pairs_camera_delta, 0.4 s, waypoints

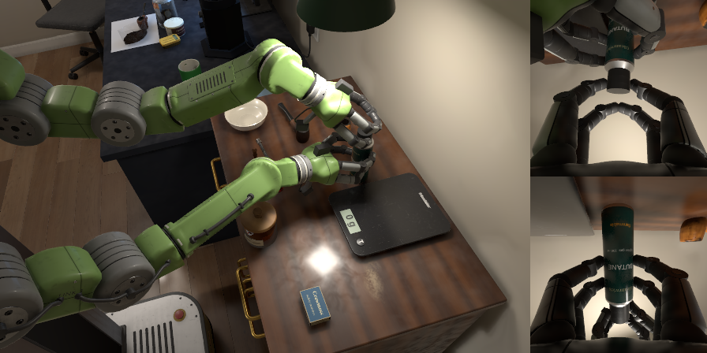R 214 -50 842, 88 -22 42, -45 -67 59, 36, tips 18 -26 146, 18 26 146, -18 26 146, -18 -26 146. L 220 -102 781, 81 37 46, -1 -77 63, 28, tips 18 21 147, 18 -23 147, -18 -6 140, -18 6 140. Camera 722, -8 -63 -77

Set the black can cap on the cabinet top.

R: position x=+0 y=+0 z=+0 rotation rx=+0.0 ry=+0.1 rz=-0.1 grip=-14 thumb thumb_x=+0 thumb_y=+16 thumb_z=-5 index index_x=+0 index_y=-23 index_z=-8 middle middle_x=+0 middle_y=-23 middle_z=-8 ring ring_x=+0 ring_y=+23 ring_z=-8 | L: position x=+0 y=-2 z=-3 rotation rx=-0.1 ry=+0.0 rz=+0.0 grip=-15 thumb thumb_x=+0 thumb_y=-29 thumb_z=-13 index index_x=+0 index_y=+37 index_z=-18 middle middle_x=+0 middle_y=+18 middle_z=-9 ring ring_x=+0 ring_y=-18 ring_z=-9
